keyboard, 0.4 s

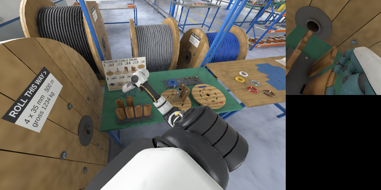R -107 579 446, 0 100 -1, -100 0 -9, 15, tips 17 26 107, 18 66 108, 6 45 63, -10 42 56, -22 42 51. Base. Head -41 51. Camera 1546, 0 78 63, 100 0 0

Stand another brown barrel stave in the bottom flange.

> d57 r2 w27 e25 x14
